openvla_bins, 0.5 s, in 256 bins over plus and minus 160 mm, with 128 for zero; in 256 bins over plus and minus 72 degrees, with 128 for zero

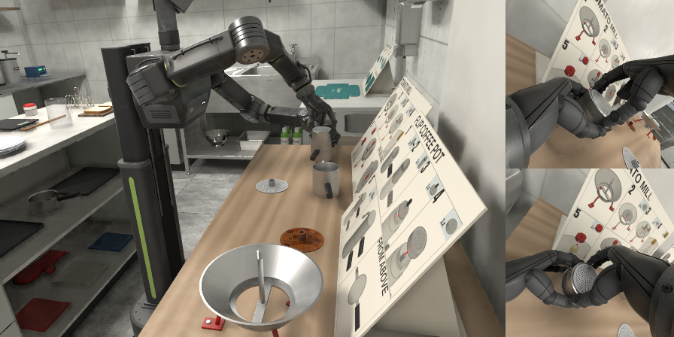R 228 -131 1225, 6 92 38, 79 19 -59, 59, tips 15 5 105, 21 76 106, 6 76 105, -8 35 48, -18 35 43. L 230 -110 1237, -40 44 -81, -92 -16 36, 59, tips 13 -6 105, 18 -76 106, 4 -79 105, -10 -80 102, -23 -78 91. Base. Camera 461, -6 -92 -38

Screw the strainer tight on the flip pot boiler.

128 128 127 123 38 91 242 127 119 128 128 136 128 128 138 128 128 127 129 129 127 130 128 128 128 128 128 128 140 128 129 129 128 128 128 128 128 128 128 128 128 127 127 128 128 128 128
